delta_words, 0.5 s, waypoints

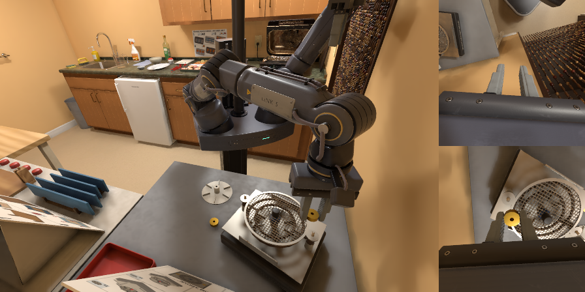R 176 370 274, 0 100 -1, -99 0 14, 24. L 314 86 617, 0 100 0, 64 0 77, 24. Base. Camera 539, -3 56 83, 100 6 0

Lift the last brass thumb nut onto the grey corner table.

R left 12 down 5 away 73 cw 59 close 24 L right 0 B500500500
